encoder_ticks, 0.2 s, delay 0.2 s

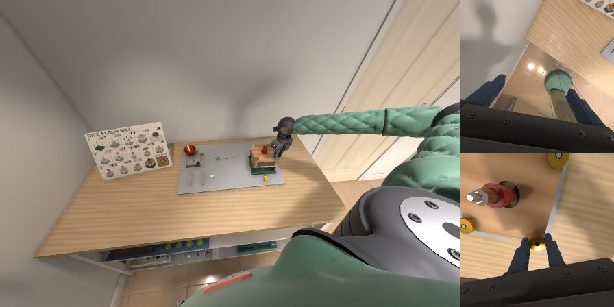R joints 83 84 -109 113 -101 67 -151, 575 -567 166, 0 0 -100, 6 -100 0, 27. L joints -2 113 14 112 115 -92 25, 589 555 633, 0 0 -100, 0 -100 0, 110. Torso joints 909. Base. Head -26 45. Camera 133 -36 811, 63 -31 -71, -44 -90 0
2997,3003,812,3338,895,2813,325,27,2023,3330,2206,3319,3358,1007,2336,110,909,0,0,2048,1750,2556

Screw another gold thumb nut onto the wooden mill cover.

2995,3002,812,3338,893,2810,328,0,2023,3330,2206,3319,3358,1007,2336,110,909,0,0,2048,1751,2556
